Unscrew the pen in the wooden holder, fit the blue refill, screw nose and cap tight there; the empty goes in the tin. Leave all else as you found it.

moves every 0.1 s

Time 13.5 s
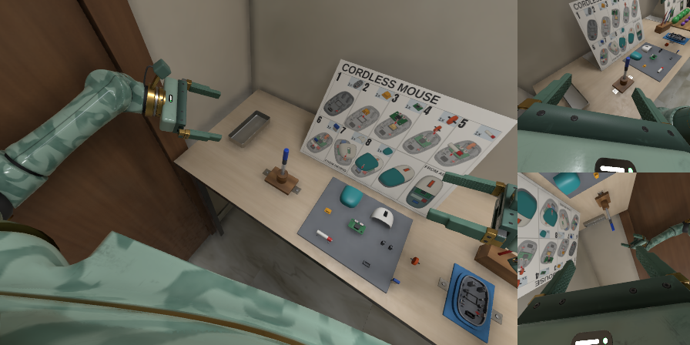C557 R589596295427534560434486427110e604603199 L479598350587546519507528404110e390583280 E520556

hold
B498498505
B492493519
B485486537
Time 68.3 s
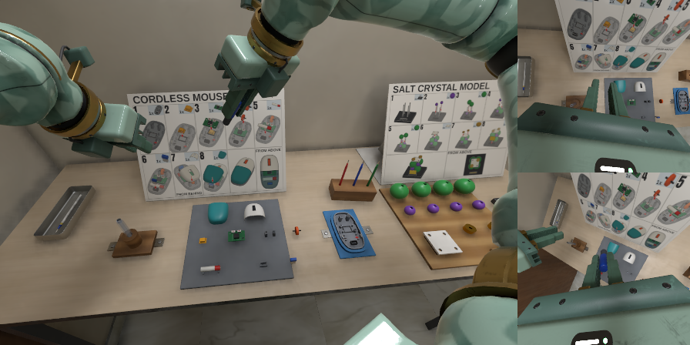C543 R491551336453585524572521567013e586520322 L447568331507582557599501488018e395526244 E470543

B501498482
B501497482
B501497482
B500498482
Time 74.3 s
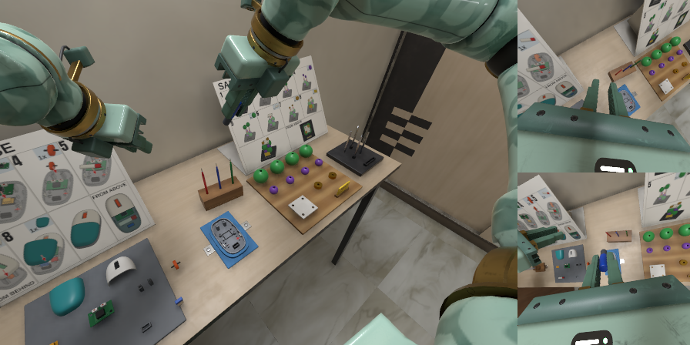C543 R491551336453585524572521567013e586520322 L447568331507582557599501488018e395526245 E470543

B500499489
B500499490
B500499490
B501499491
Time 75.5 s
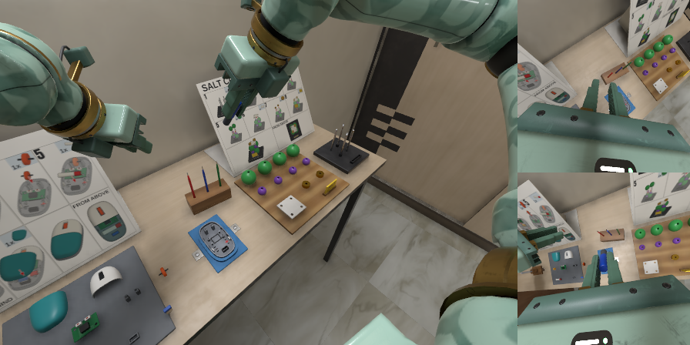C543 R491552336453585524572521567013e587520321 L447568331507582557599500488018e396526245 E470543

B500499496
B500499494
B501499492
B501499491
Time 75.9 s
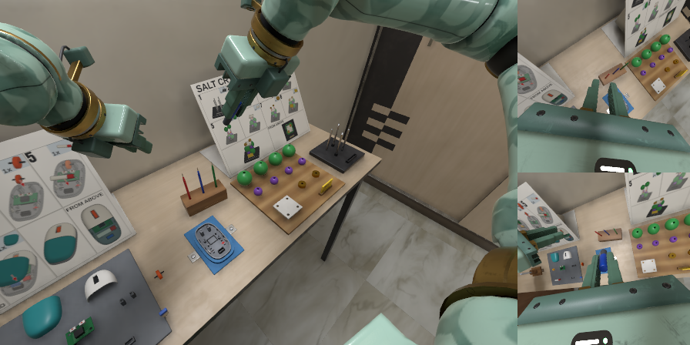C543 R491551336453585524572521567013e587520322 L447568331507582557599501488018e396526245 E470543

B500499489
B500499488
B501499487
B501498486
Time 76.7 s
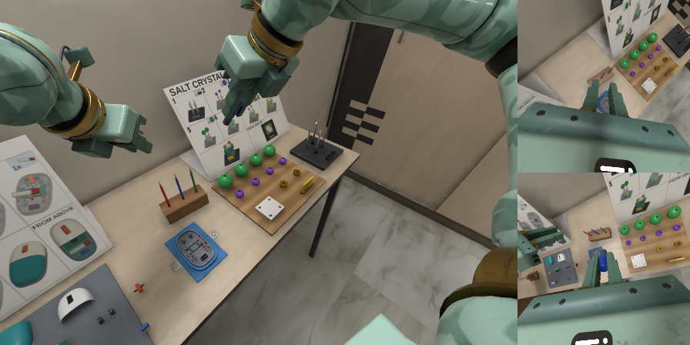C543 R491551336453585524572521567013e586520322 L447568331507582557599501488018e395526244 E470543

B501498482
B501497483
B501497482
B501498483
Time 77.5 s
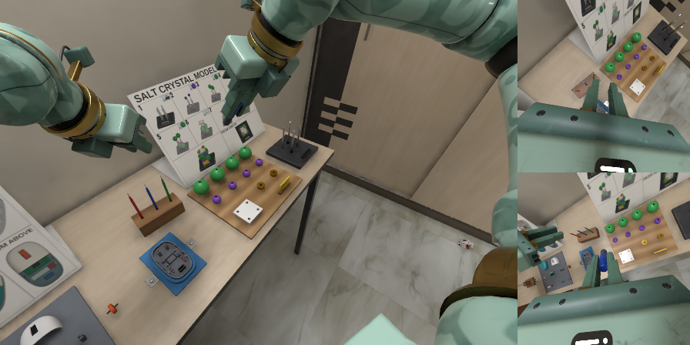C543 R491551336453585524572521567013e587520321 L447568331507582557599501488018e396526245 E470543

B500498486
B500499488
B501499490
B501499491
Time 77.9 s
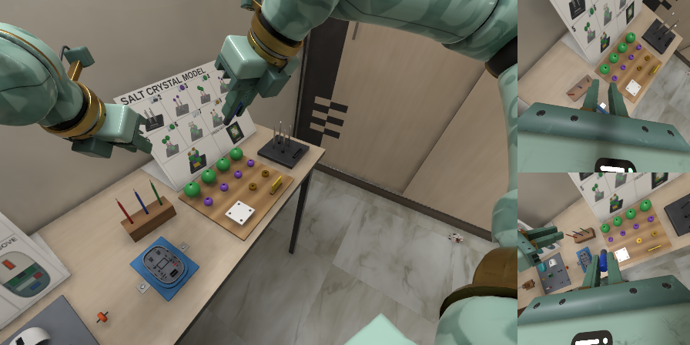C543 R491551336453585524572521567013e587520322 L447568331507582557599501488018e396526245 E470543

B500499492
B500499494
B500499496
hold
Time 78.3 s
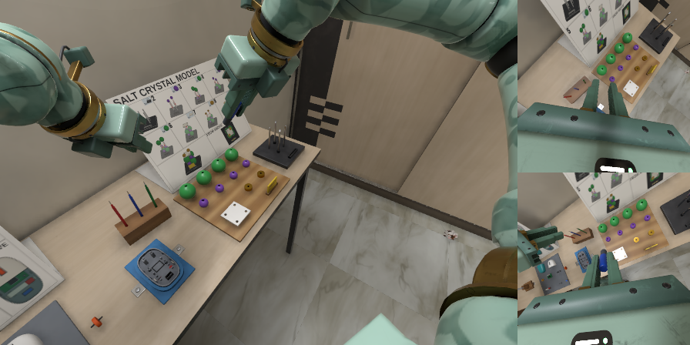C543 R491551336453585524572521567013e587520321 L447568331507582557599501488018e396526245 E470543

hold
hold
hold
L498502498500496500500
L494506497501492500500
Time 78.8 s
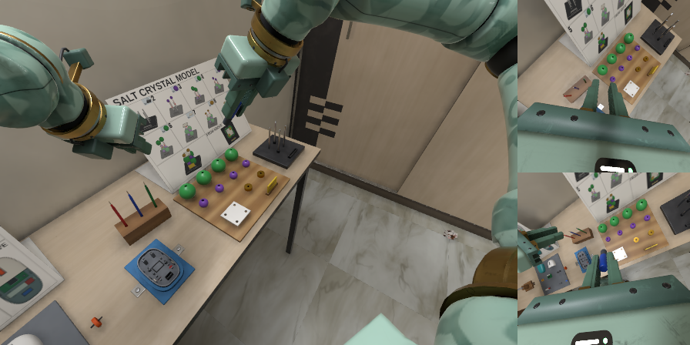C544 R491552336453585524572521567013e587520321 L446569331505582557600500491018e396526245 E470543

L490512495501485500500
L486517492501479500500
L483520490502475501500
L481522489502473501500
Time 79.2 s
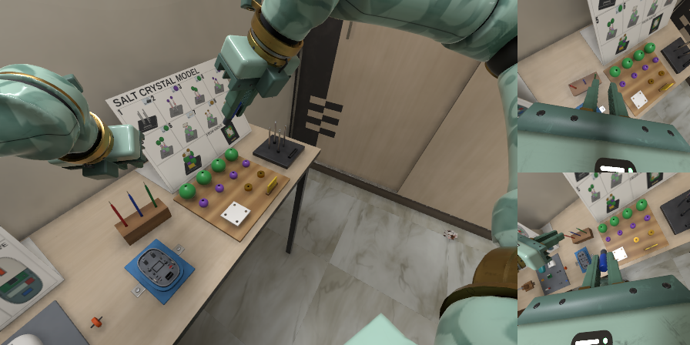C544 R491552336453585524572521567013e587520321 L439577328486580558597501523018e396525245 E470543

L482524489502473500500
L484524490501476500500
L487525492501481501500
L491525494501486501500
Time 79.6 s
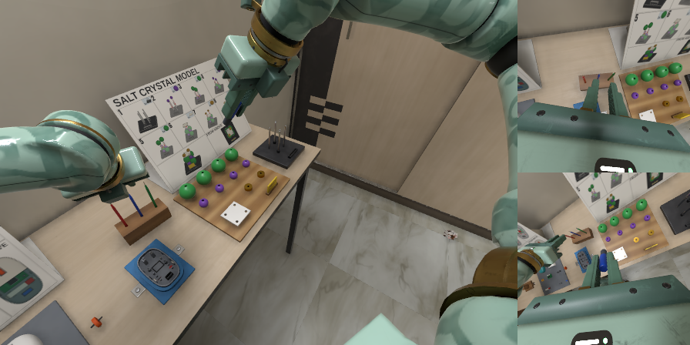C544 R491552336453585524572521567013e587520321 L433588324468579552585500552018e399525248 E470543

L495521496500492500500
L498514498
L500507499
hold
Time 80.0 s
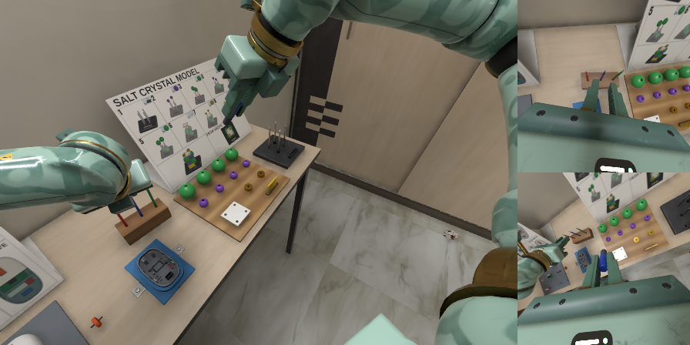C544 R491552336453585524572521567013e587520321 L432593323465579551583500556018e399528249 E470543

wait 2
L499504502
L496510505
L494515508
L492518511
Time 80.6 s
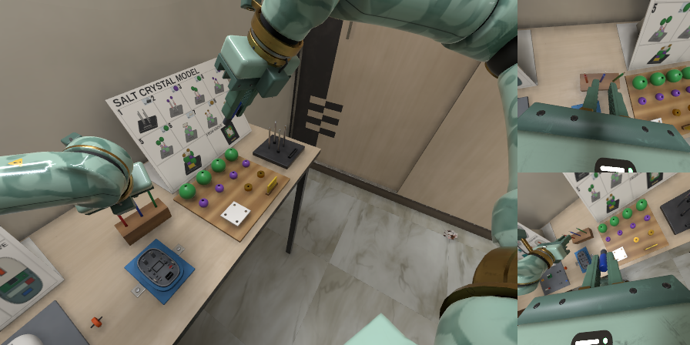C544 R491552336453585524572521567013e587520321 L431596325465579551583500556018e399531250 E470543

L492519512
L492518511
L494513508501500500500
L496509505
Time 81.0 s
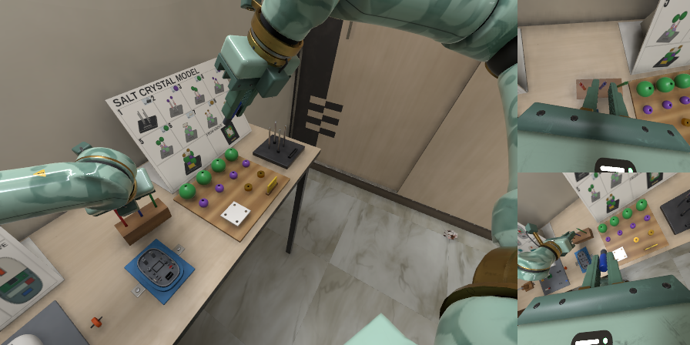C544 R491552336453585524572521567013e587520321 L427605330465579551583500556018e400537252 E470543

L498504503
L500502501
hold
hold
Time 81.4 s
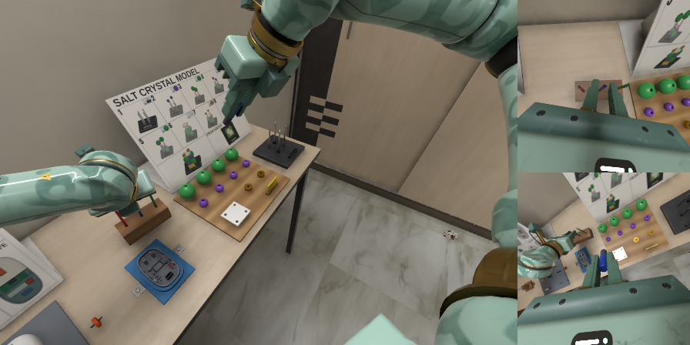C544 R491552336453585524572521567013e587520321 L427606331465579551583500556018e400539252 E470543

L500499500500500500482
hold
hold
hold
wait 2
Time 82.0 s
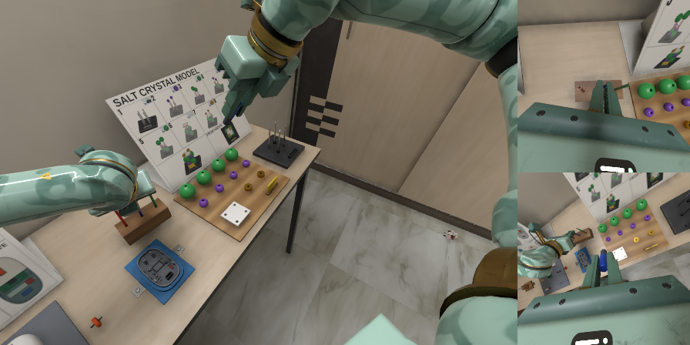C544 R491552336453585524572521567013e587520321 L427606331465579551583500556004e400539252 E470543

L500492499
L500483499
L501470499
L500459499
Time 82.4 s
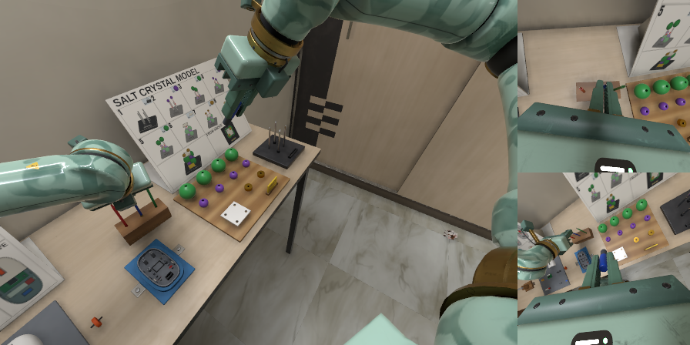C544 R491552336453585524572521567013e587520321 L427599331465579551583500556004e400535251 E470543

L500452500
L500450499
L503452499500502500500e502470492
L507458500500506500500e502476493
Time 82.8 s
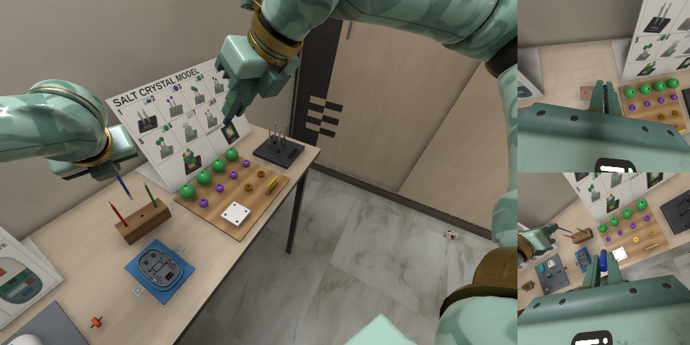C544 R491552336453585524572521567013e587520321 L427581331466579551583500556004e400523248 E470543

L514469500500513500500
L521480500500520500500
L527490499500526500500
L530495499500529500500
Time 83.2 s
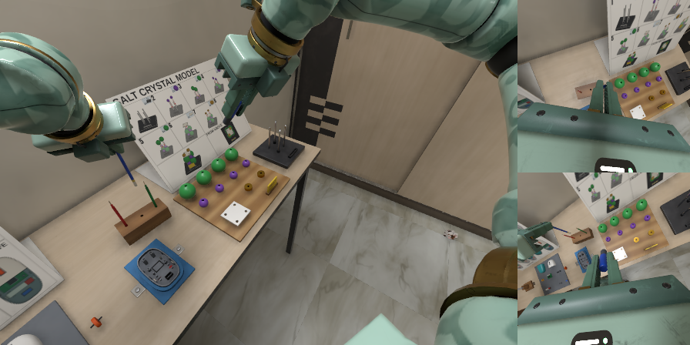C543 R491551336453585524572521567013e587520321 L436569331481579558595500531004e398520245 E470543

L530497499501529500500
L528497499501527499500
L521498498500520499500
L513499498500513500500
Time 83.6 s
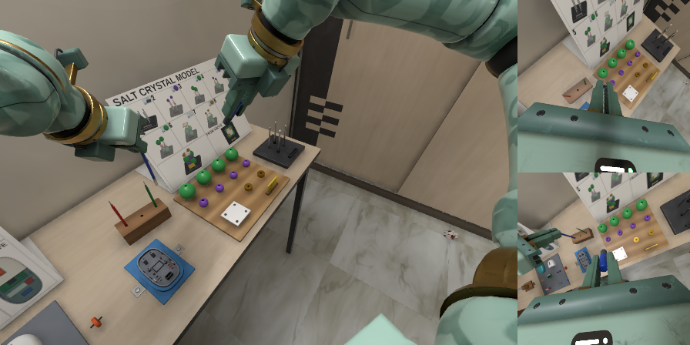C543 R491551336453585524572521567013e587520321 L446568331503579562600500496004e395526244 E470543

L507499499500506500500
L502500500500502500500
L500500500
hold
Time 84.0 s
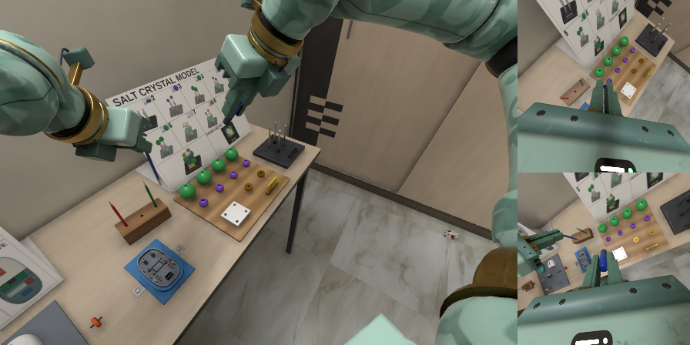C544 R491551336453585524572521567013e587520321 L449568331508579561599500488004e395527244 E470543

hold
B500501505
B500502513
B499503522
B499504531
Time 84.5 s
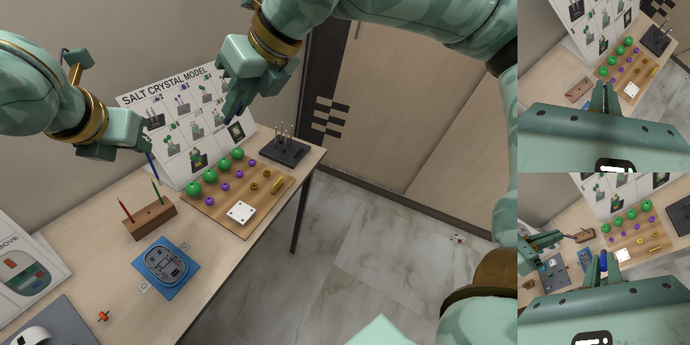C544 R491551336453585524572521567013e587520321 L449568331507579561599500488004e395527244 E470543

B499505540
B498506548
B498507557
B498508563
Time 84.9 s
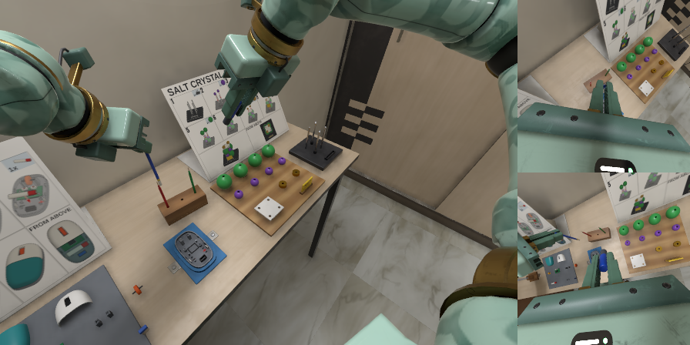C544 R491551336453585524572521567013e587520321 L449568331507579561599500488004e395527244 E470543

B497509569
B497510574
B497510577
B497511580
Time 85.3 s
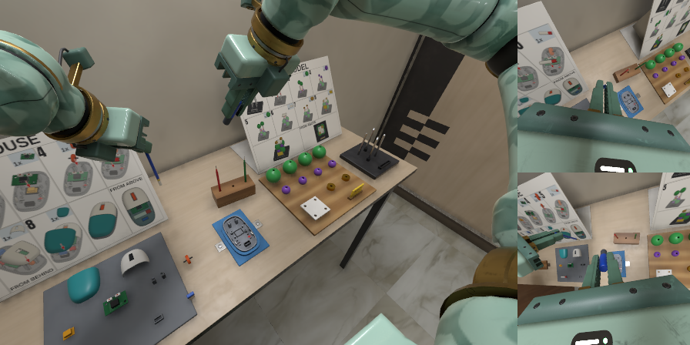C544 R491551336453585524572521567013e587520321 L449568331507579561599500488004e395527244 E470543

B497511581
B497511583
B497510582
B497510581
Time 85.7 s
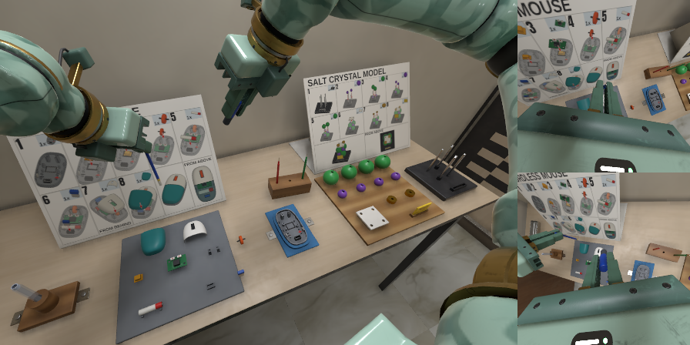C544 R491551336453585524572521567013e587520321 L449568331507579561599500488004e395527244 E470543

B497510577
B497510574
B498509568
B498508562
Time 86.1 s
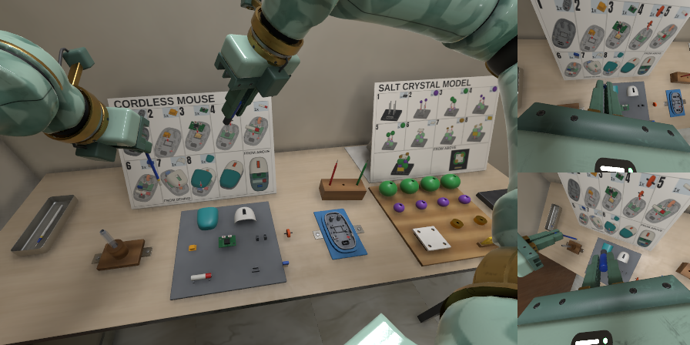C543 R491551336453585524572520567013e587520321 L449568331508579561599500488004e395527245 E470543

B498508556
B498507549
B499505540
B499504532
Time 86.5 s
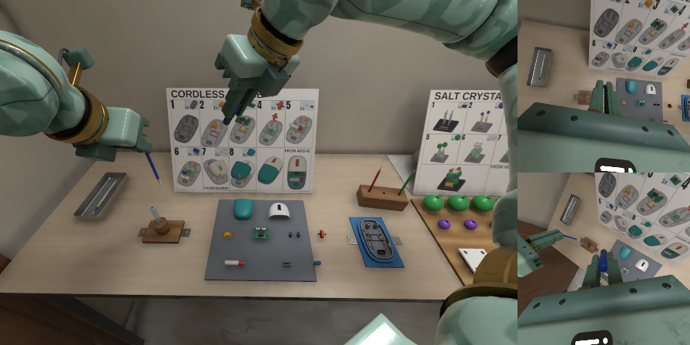C543 R491551336453585524572520567013e586520322 L449568331508579561599500488004e395527243 E470543

B499503523
B500502513
hold
hold
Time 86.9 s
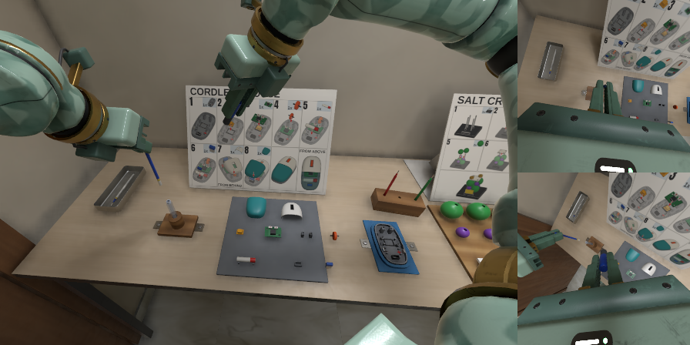C543 R491551336453585524572520567013e587520321 L449568331507579561599500488004e395527245 E470543

hold
hold
hold
hold
hold
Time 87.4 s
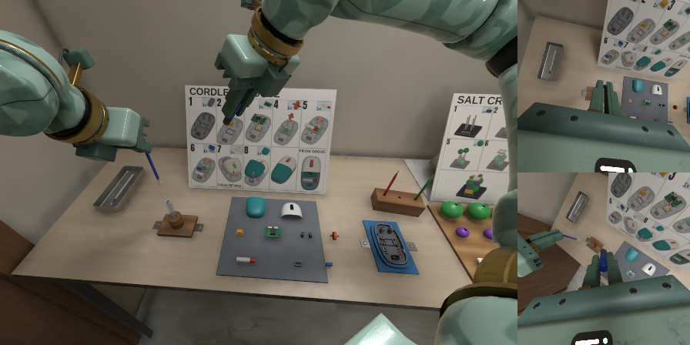C544 R491551336453585524572521567013e587520321 L449568331507579561599500488004e395527244 E470543

L501504499
L501509498500501500500
L500514497
L500517497500501500500
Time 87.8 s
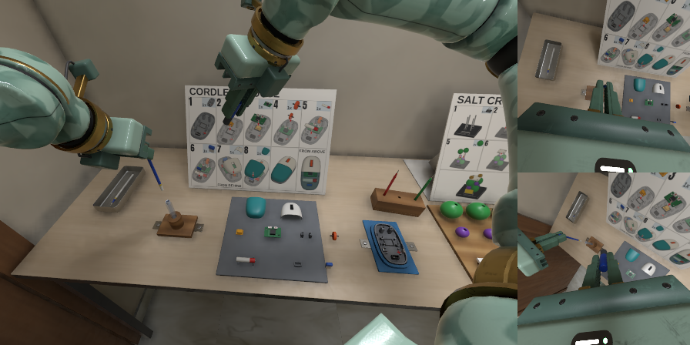C544 R491551336453585524572521567013e587520321 L449572330508579561599500487004e394529244 E470543

L501518498
L501515499
L501510499
L500506499
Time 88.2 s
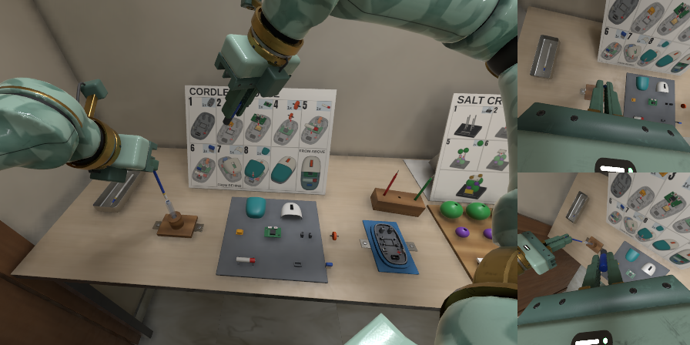C544 R491551336453585524572521567013e587520321 L449578330508579561599500486004e394533245 E470543

hold
hold
hold
L500500500
L500502501
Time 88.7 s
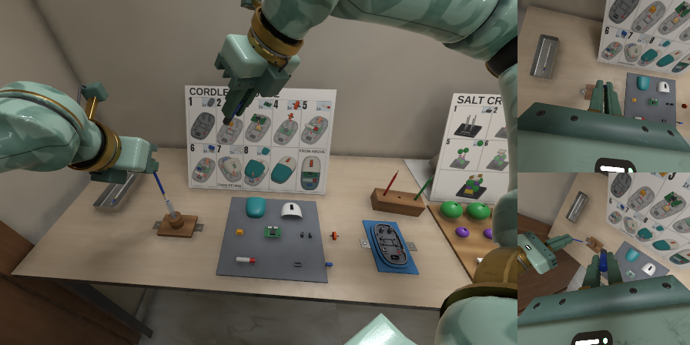C544 R491551336453585524572521567013e587520321 L449579330508579561599500486004e393534245 E470543

L500504501
L501504500
L501504500
L500504500
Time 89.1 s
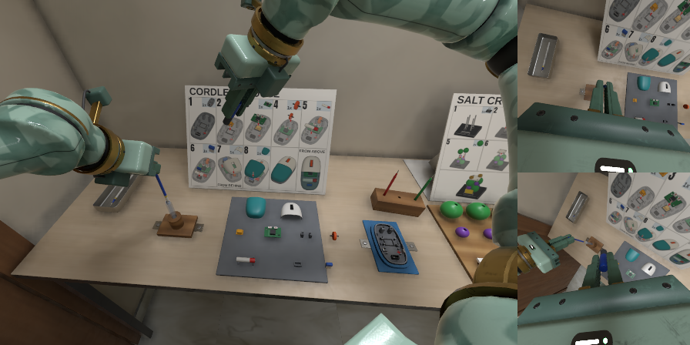C544 R491551336453585524572521567013e587520321 L449581330508579561599500486004e394535245 E470543

L500504500
L500504499
L500503499
hold
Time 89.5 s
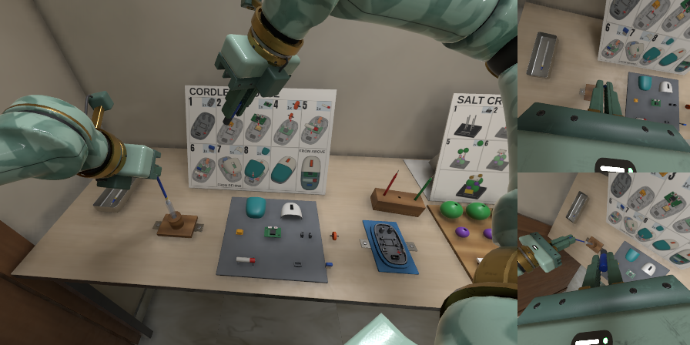C544 R491551336453585524572521567013e587520321 L449582330508579561599500486004e394536245 E470543

hold
hold
L500505499
L500512499
L500520500
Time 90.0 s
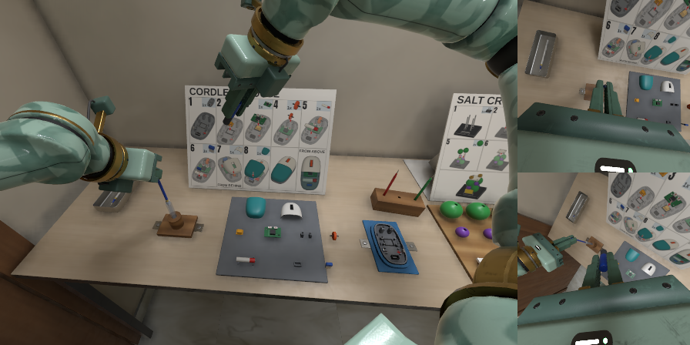C543 R491551336453585524572521567013e587520321 L449585330508579561599500486004e393538245 E470543

L500525500
L501528500
L500528499
L500524499
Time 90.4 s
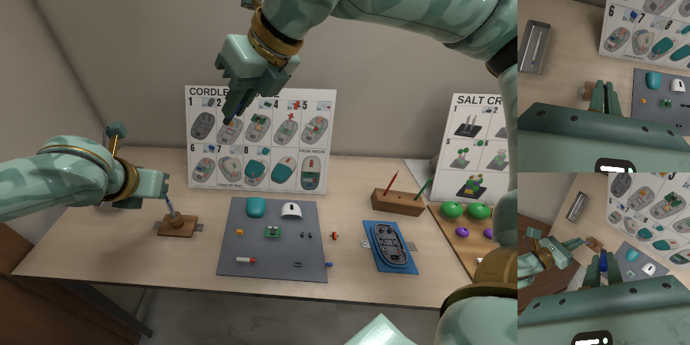C544 R491551336453585524572521567013e587520321 L449597330508579561599500486004e394545246 E470543

L500518500
L501511500
L500506499
L500503499
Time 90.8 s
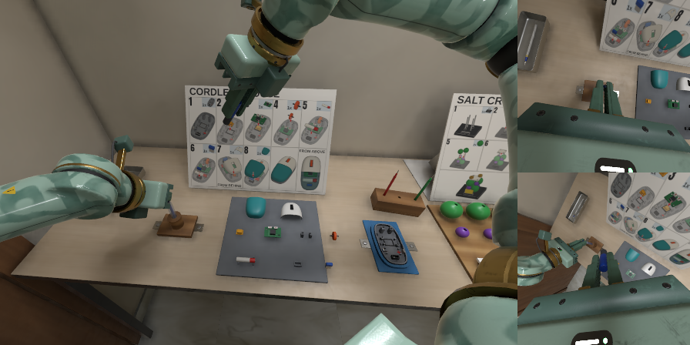C544 R491551336453585524572521567013e587520321 L449603330508579561599500486004e394549246 E470543

L500501499500500500519
hold
hold
hold
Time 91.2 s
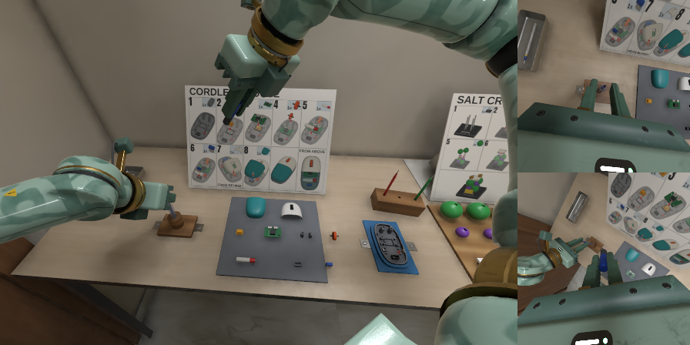C544 R491551336453585524572521567013e587520321 L449603330508579561599500486023e394549246 E470543

L500500500
hold
hold
hold
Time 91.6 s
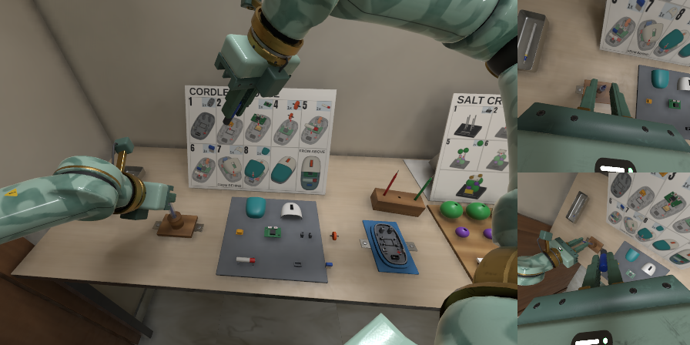C544 R491551336453585524572521567013e587520321 L449603330508579561599500486023e394549246 E470543

R494504498499500498500 L500495496
R486509497497500495500 L499489491
R475517496495500491500 L497483484500501500500
R465524494494500488500 L495481476500501500503
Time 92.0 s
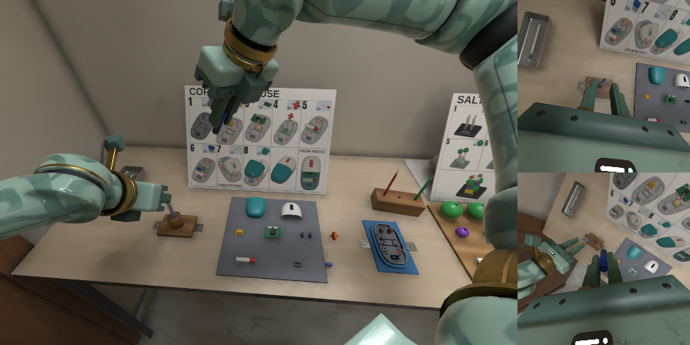C544 R483557335462590519573517566013e578518324 L448598325509579561599500486025e391546244 E470543

R459529493493501486500 L491484466500502500500
R456530492492501485500 L488490458499503500500
R454531492491501485500 L485497453499504500500
R455530492492501485500 L485503452499505500500
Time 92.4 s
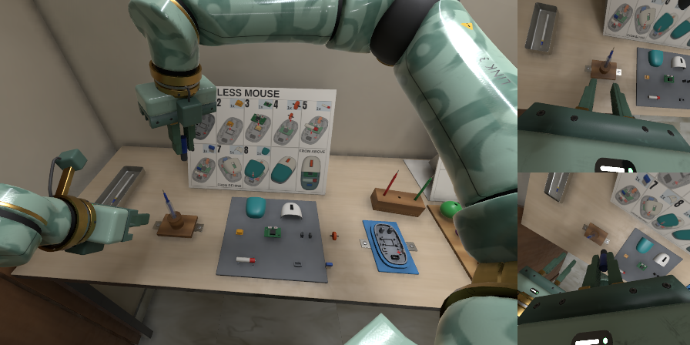C543 R464570332484598506577509563013e549517326 L443595308511579560598500481026e383543230 E470543

R459529493493500487500 L488505461499504500500
R465529494494500488500 L492504472499503500500
R476527497496500492500 L496503486499502500500
R486523498498500496500 L499501495
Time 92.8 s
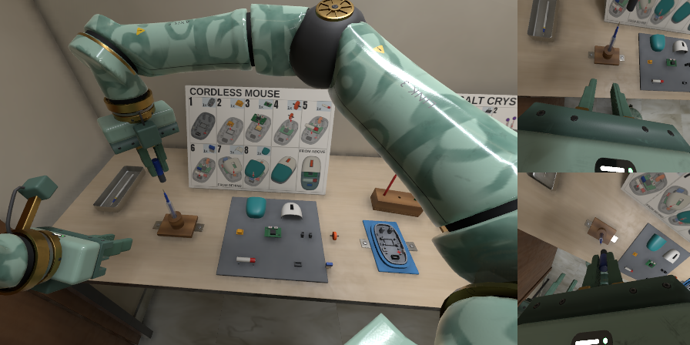C543 R451582330500600498578502563013e524522321 L440596298514579559597500477026e378544219 E470543

R495517499
R499510500 L501499499
R500504500
R500501500
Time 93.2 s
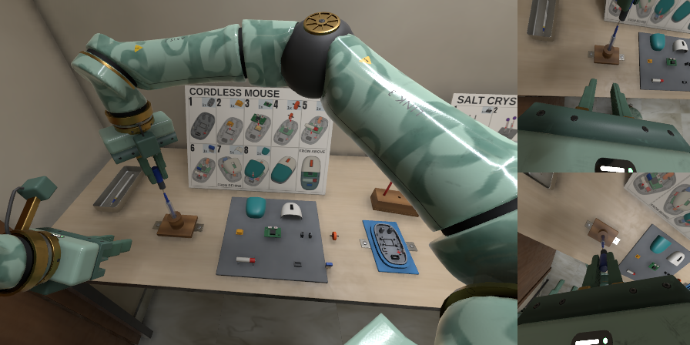C543 R450586330500600497578502563013e521525321 L440596297514580559597500477026e377544218 E470543

hold
hold
R500504499
R499510499
R499516499
